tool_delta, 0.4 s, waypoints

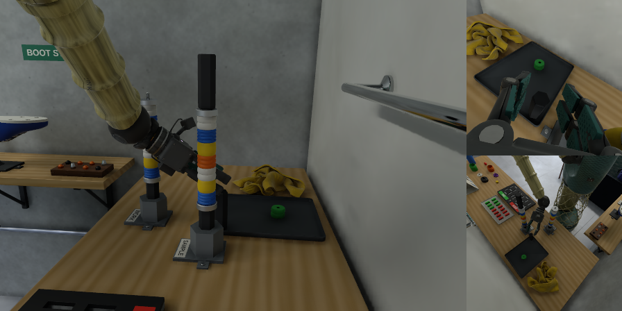R -36 265 724, 77 59 24, 30 1 -95, 55. Base. Camera 404, 1 28 96, 100 -2 0

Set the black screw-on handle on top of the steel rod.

R453501556500501499500 B500500500
